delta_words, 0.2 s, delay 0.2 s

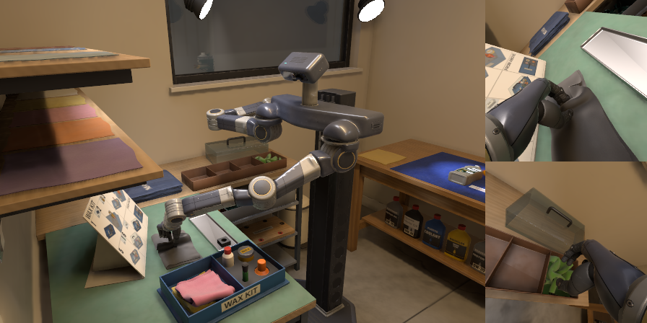R 82 572 1893, 0 100 0, -27 0 96, 36, tips 15 21 124, 24 72 125, 6 72 125, -10 40 66, -21 39 59. L -286 759 1129, -2 100 2, 47 3 -88, 3, tips 16 -38 123, 23 -56 125, 6 -56 124, -11 -43 56, -22 -42 51. Base. Camera 1576, -1 35 94, 100 3 0

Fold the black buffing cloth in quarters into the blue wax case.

R right 0 close 1t500500500i500500500m500500500r500500500l500500500 L up 10 near 1 tipaway 0 close 3t502480492i499511496m500511495r500500500l500500500 B500500500
